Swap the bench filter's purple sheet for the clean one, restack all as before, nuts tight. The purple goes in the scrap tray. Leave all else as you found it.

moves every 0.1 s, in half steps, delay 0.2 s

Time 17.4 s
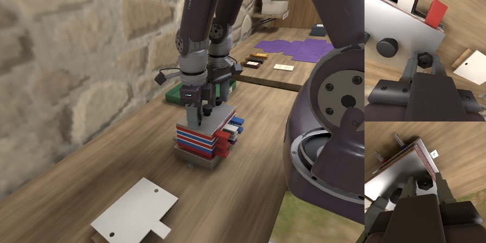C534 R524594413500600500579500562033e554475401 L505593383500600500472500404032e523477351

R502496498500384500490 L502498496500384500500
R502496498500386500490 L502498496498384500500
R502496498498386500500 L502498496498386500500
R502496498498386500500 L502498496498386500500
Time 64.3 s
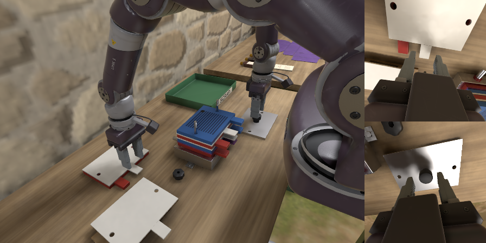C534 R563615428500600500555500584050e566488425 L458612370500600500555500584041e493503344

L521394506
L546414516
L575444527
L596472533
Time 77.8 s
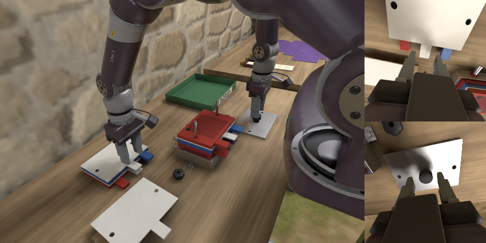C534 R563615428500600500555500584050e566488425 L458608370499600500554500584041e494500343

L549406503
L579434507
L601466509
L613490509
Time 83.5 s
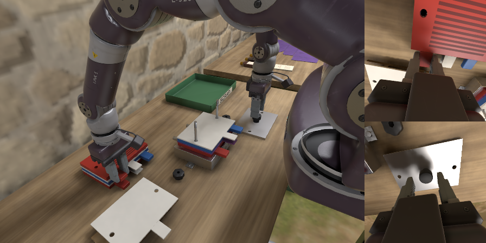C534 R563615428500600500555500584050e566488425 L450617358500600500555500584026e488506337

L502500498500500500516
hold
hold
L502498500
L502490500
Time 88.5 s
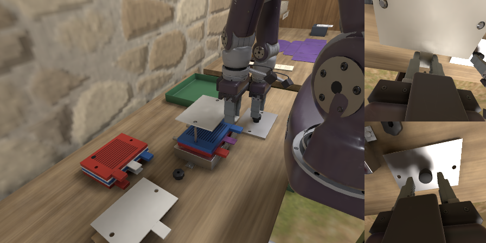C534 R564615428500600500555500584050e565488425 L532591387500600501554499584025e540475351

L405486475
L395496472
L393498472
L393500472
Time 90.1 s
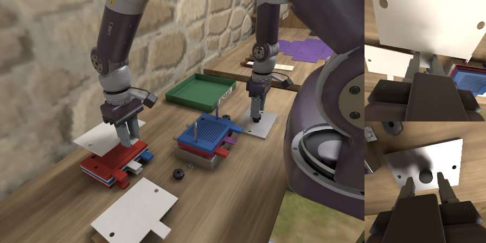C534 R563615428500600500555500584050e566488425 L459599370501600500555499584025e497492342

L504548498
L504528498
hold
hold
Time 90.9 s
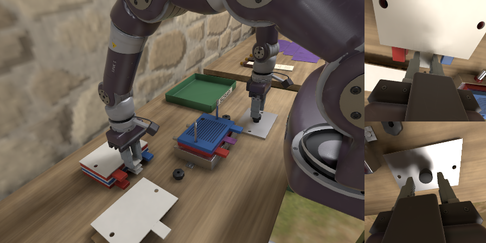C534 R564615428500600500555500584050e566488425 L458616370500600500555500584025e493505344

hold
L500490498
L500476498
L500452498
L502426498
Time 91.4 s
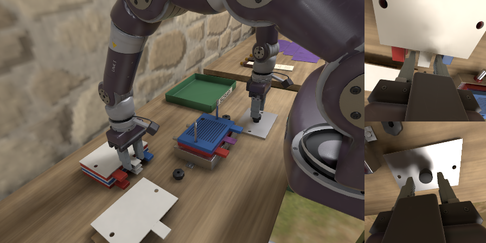C534 R563615428500600500555500584050e566488425 L458615370500600500555500584041e493504344

L504406500
L510396501
L531404509
L560426522
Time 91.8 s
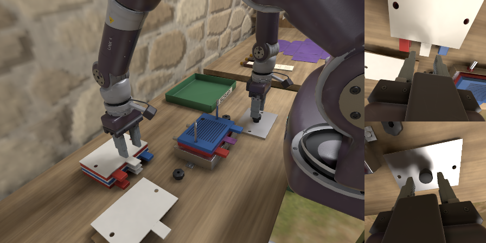C534 R563615428500600500555500584050e566488425 L458601370500600500555500584041e496494342

L585454530
L600478535
L606494536
L608498536
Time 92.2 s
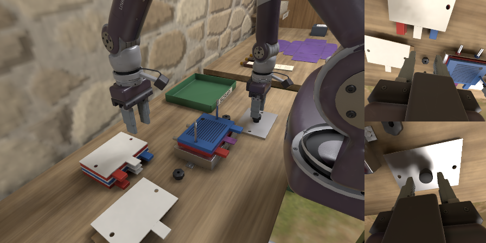C534 R563615428500600500555500584050e566488425 L469586374500600500555500584041e507480341

L606500536
L606500536
L608500538
L608498536
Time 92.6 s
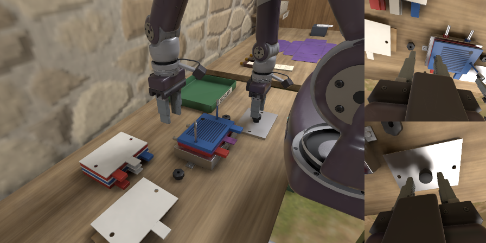C534 R564615428500600500555500584050e565488425 L491585381500600500555500584041e519476345

L606498536
L606500536
L606500536
L608500536
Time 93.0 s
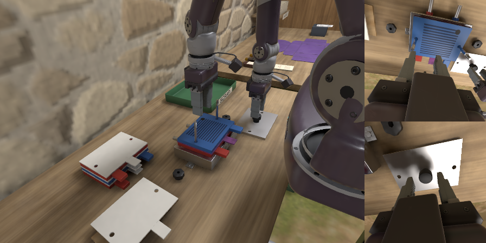C534 R564615428500600500555500584050e565488425 L513585389500600500555500584041e531474349

L593516531
L568548522
L539574510500498498500
L516586502
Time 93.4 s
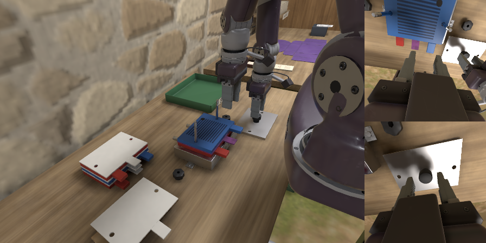C534 R564615428500600500555500584050e565488425 L534586397500600500555500584041e542475354

L504578498502500500500
L502562496
L502546496
L502538498
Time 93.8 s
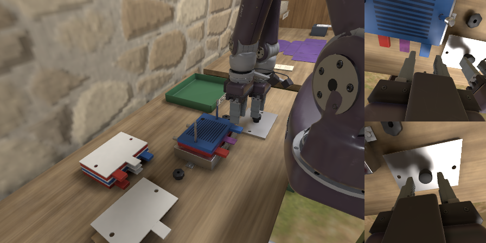C534 R563615428500600500555500584050e565488425 L539602399500600499554501584041e544486363

L502528498
hold
hold
L500498498
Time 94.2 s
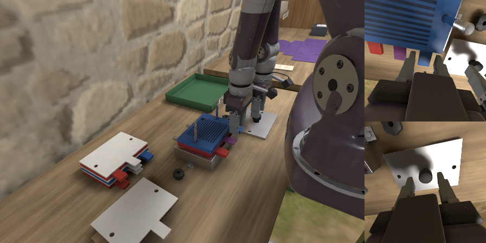C534 R564615428500600500555500584050e565488425 L539611399500600500554500584041e543493366

hold
L500498498500500500460
hold
hold
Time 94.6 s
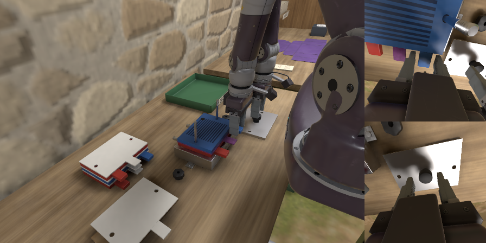C534 R564615428500600500555500584050e565488425 L539611399500600500554500584040e543493366

hold
L502488498
L502466498
L500438498
L500414498
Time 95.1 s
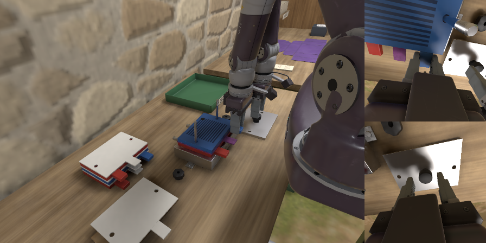C534 R564615428500600500555500584050e565488425 L539611399500600500554500584026e543493366

L500402498
L500400498
R500488496500500500491 L484414496
R495468492 L455436488
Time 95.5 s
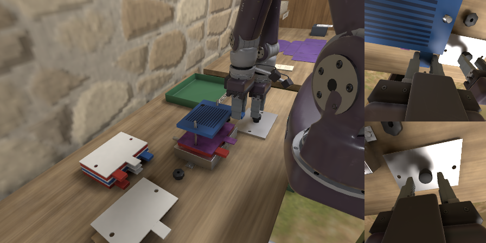C534 R564615428500600500555500584050e565488425 L539595399500600500554499584026e544481359

R482458476e491462471 L426462481e484486483
R463464449 L405482475
R447478429 L395494472
R440490417 L393498470
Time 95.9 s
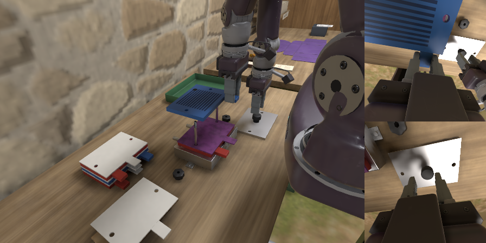C534 R562610426500600500555500584041e565483421 L531581397501600500554500584026e540473352

R438496415500500500500 L395498472
R436498418 L395498472
R434496418 L393498474
R432494418 L393500472
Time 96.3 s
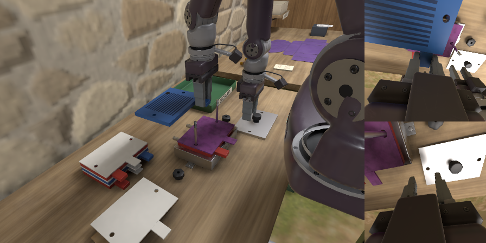C534 R550608410501600500555500584041e555481406 L509581391502600500554499584026e529474349

R436500422500500502500 L393502474
R445508431 L395510474500500502500
R459518452 L403528475
R478526478 L416552478
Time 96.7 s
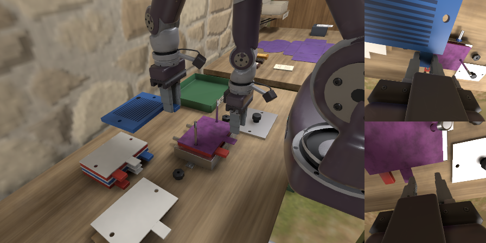C534 R537608393500600500555500584041e544481391 L486581386501600500554499584026e517477346

R491526495 L436574484
Re474512502 L459590490
Re476500504 L480592496
Re476498504 L494582497
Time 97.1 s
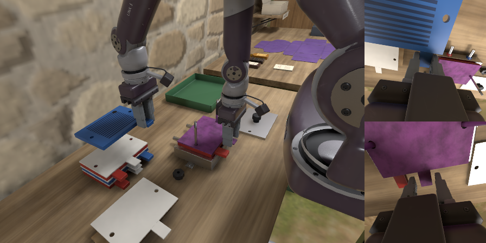C534 R531613386500600500555500584041e539487385 L468592382502600500554499584026e504488347

Re474500504 L500564498
Re472500505 L502546500
Re472500505 L502526500
Re472500505 L502508500
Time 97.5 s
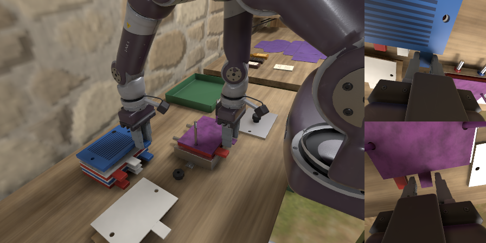C534 R531614387500600500555500584041e540487385 L465609381502600500554499584026e499501350

Re472500505
Re472500505
Re472500505 L502498500
Re472500505
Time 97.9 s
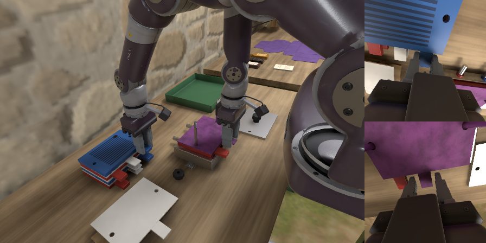C534 R531614387500600500555500584041e540487385 L465613381500600500554500584026e499504350

Re472500503
Re472500503 L502498502
Re472498503
Re472498503
Re472498503
Re472498503
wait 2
R502500500500500500480 L502500500500500500516
hold
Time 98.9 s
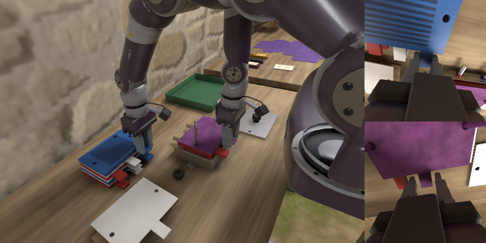C534 R531614387500600500555500584041e540487385 L465613381500600500554500584026e499504351

hold
R502498500
R502494500 L502494498
R500476500500500500495 L504482498
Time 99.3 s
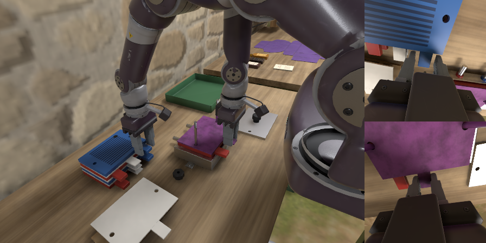C534 R531614387500600500555500584025e540487385 L465613382500600500554500584042e499504351

R500452500 L504470496
R502432498 L510466475500502500500
R504420498 L516470452
R502410500 L522480430500502500500
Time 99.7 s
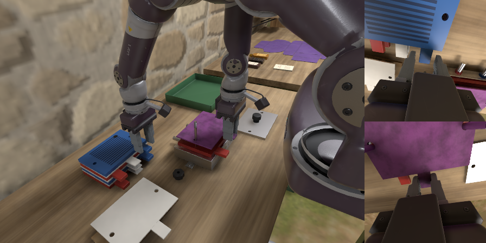C534 R531607387500600500555500584025e541482386 L465609381500600500554500584042e499501350

R502404500 L528490409500504500500
R502416518 L531496397
R500440546 L532498395500502500500
R497466577 L533498397500502500500
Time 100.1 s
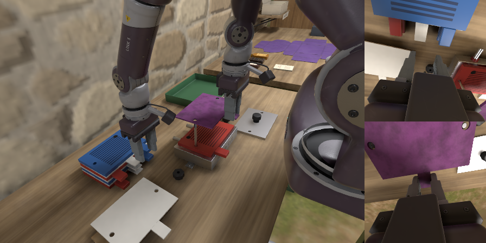C534 R531588387500600500555500584025e553467385 L470606364500600500556500583042e500492342

R497486597 L531498397498504500500
R498498607 L530500395498504498500
R498500611 L532500393498504498500
R498500609 L533502397
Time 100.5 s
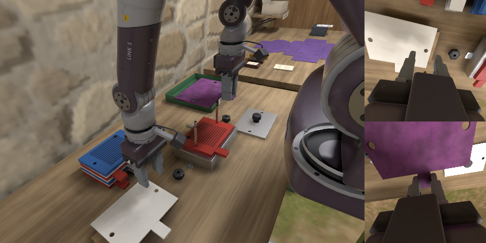C534 R531582403500600499555501584025e560462393 L476606342500600501558499581042e500486331

R498498609 L531506403498502500500
R498498609 L523518426498502500500
R498500609 L514532458
R498500611 L506530483
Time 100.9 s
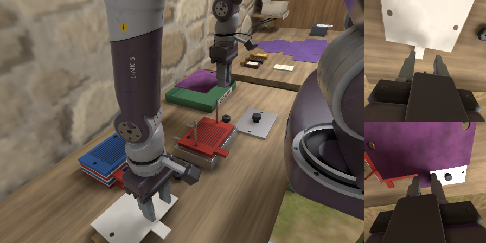C534 R530582426500600499555501584025e561465406 L482607321500600501559499580042e500483318

R496500611
R498500609
R500500608 L502498498
R500510604
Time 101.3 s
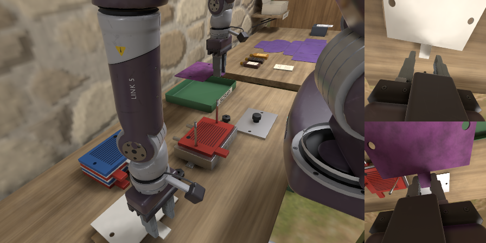C534 R530582449501600499555500584025e562470418 L483612318500600500560500580042e497487315

R497528601
R498554585
R500578560
R501594534
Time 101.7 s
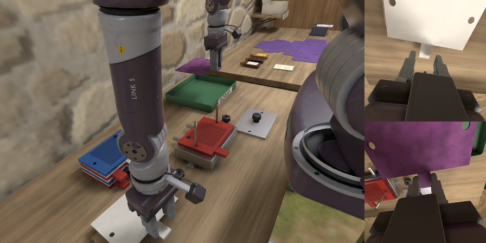C534 R530586471501600499555500584025e562480430 L483612318500600500560500580042e497487315

R501598512
R500584502
R500564498
R502538498500500502500
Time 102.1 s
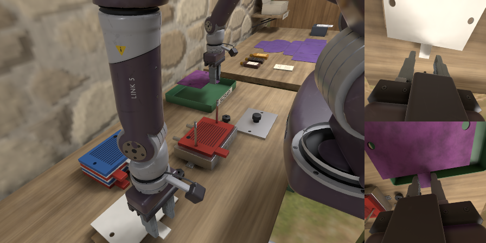C534 R530606477501600500555500584025e559496439 L483612318500600500560500580042e497487315

R502516498
hold
hold
hold
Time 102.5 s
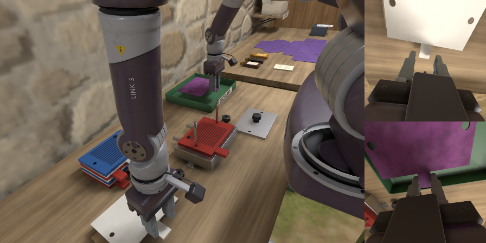C534 R530613477500600500555500584025e557503441 L483612318500600500560500580042e497487315

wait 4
R496524502500498500500 L498516498e496518500
R492552505 L498532500
R494558505 L498536502
R496544502 L500530500
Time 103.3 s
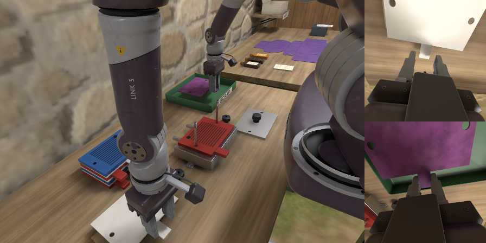C534 R530615477500600500554500584025e557505441 L482613318500600500560500580042e496488315

R502528498 L502520498
hold
hold
hold
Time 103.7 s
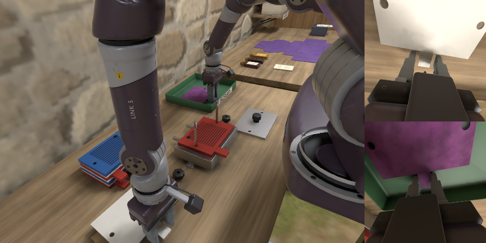C534 R528625478500600500554500584025e556514442 L482620318501600500560500580042e494494315

R500498500500500500516 L500498500500502500480
hold
hold
hold
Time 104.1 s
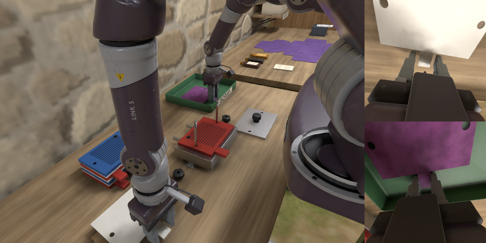C534 R529625478500600500554500584033e556514442 L482620318500600500560500580042e494494315

hold
hold
R502494498 L502496498
R502480498 L502476498500500500495
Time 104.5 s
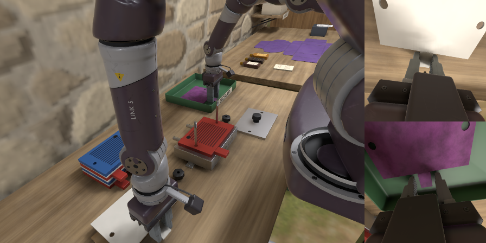C534 R529625478500600500554500584041e556514442 L482620318500600500560500580025e494494316

R502460500 L502452498
R502442500 L502424500
R505434493500500500509 L502406502
R521444470 L509398513
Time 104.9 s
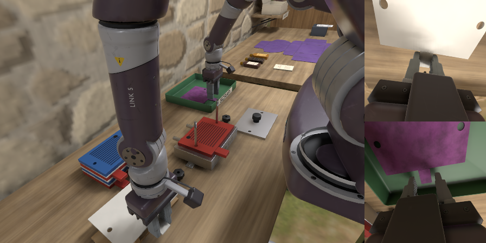C534 R529620478500600500554500584041e556511442 L482613318500600500560500580025e496490315

R541462444 L521402526
R557482422 L537420547502498500500
R566492409 L548440566
R569498403 L558464579500498498500
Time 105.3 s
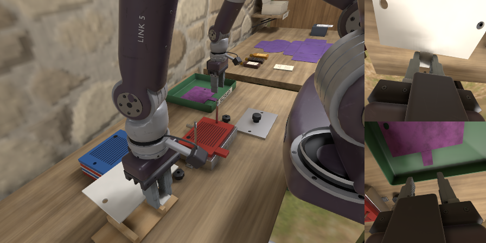C534 R534610470500600500554500584050e559498438 L485593322500600500560501580025e509473314

R571500401 L562484587500496498500
R571500401 L563496589
R569498403 L565500588
R569498403 L567500588504498498500
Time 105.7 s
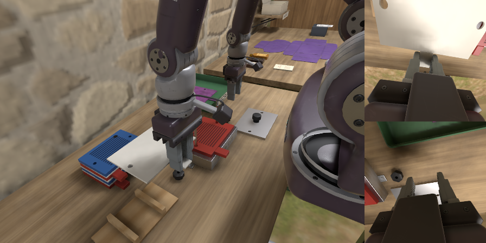C534 R548609450500600500554500584050e562487432 L497587339499600499558501581025e521467321

R564502410e497488492 L567500588504496498500e518502524
R548514435e494498503 L565498588e534508545
R529524461e485524513 L565500590502498500500e519504526
R512518483500502500500e491518509 L565502590e533512549
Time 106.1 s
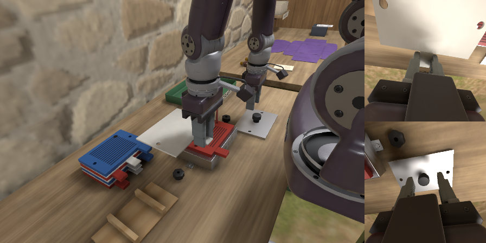C534 R561610431500600500554500584050e564483428 L510586357500600500557500582025e528468331

R505506491e494508505 L565500590502498500500e517506531
R502500498500500500500e500502502 L564500584502496498500e531516549
Re500500502 L559502577e517510527
Re502500502 L543510556502498500500e520520540
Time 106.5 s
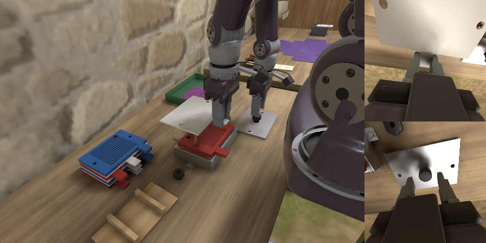C534 R564613428500600500555500584050e562486429 L523587376500600500556500583025e536470341

L527522532
L513516515
hold
hold
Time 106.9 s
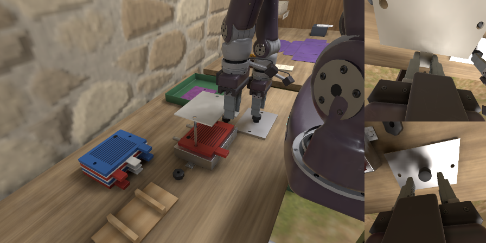C534 R564613428500600500555500584050e562486429 L532589386500600500554500584025e540474349

hold
L500504498
L500508498
R500498498 L500512498
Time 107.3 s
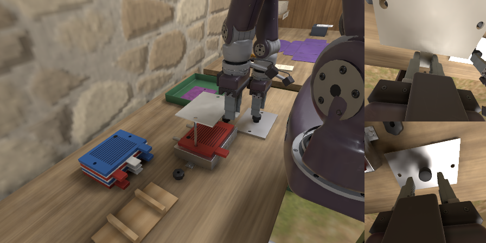C534 R564613428500600500555500584050e562486429 L532590387500600500554500584025e540474349

L500512496
L500508496
hold
hold
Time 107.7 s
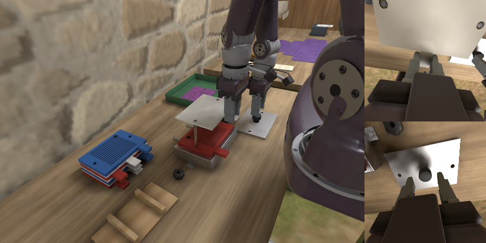C534 R564613428500600500555500584050e562486429 L532592387500600500554500584025e540476351

L502498498
L502502498
L502526498
L500554498
L500578496
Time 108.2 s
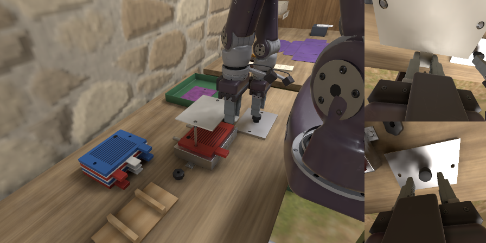C534 R564613428500600500555500584050e562486429 L532593387500600500554500584025e540477351

L500586496
L502570496
L502546496
L502522498
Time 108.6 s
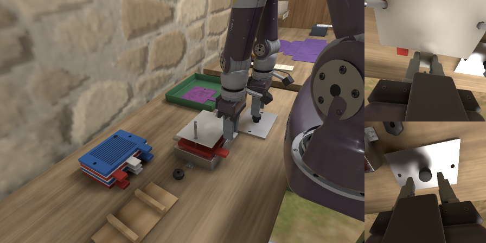C534 R564613428500600500555500584050e562486429 L532610387500600499554500584025e538488359

hold
hold
hold
L500500498500500500516
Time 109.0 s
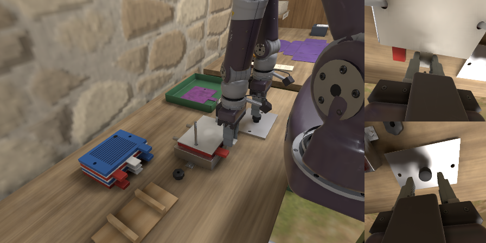C534 R564613428500600500555500584050e562486429 L532614387500600500554500584025e538492361

hold
hold
hold
L502490496
L502474498
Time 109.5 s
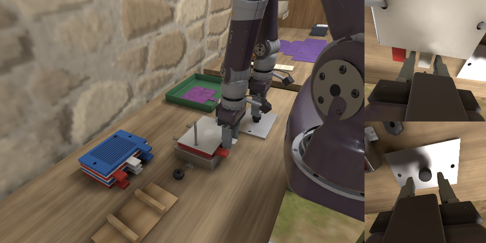C534 R564613428500600500555500584050e562486429 L532614387500600500554500584041e538493362

L500450498
L500422498
L494402499
L486392497
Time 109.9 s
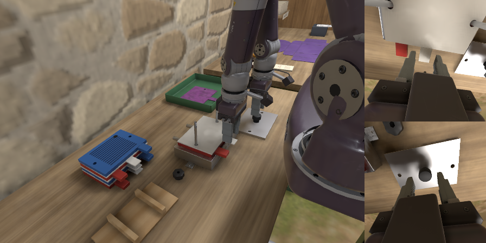C534 R564613428500600500555500584050e562486429 L532607387500600500554500584041e538488359

L457410494
L419448492498500498500
L392482488
L382496487
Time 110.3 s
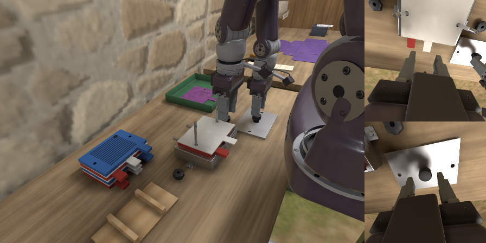C534 R564613428500600500555500584050e562486429 L525588386500600501555499584041e538474349

L382500487
L382498487
L382498485
L382500487
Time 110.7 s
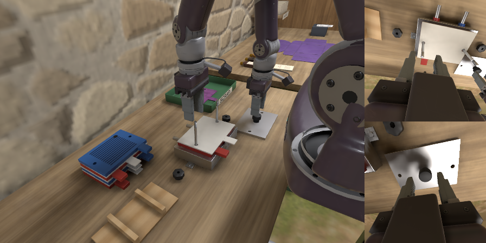C534 R564613428500600500555500584050e562486429 L501587384501600500554499584041e525476347

L382504487
L382508487
L405532489
L441570491500498502500
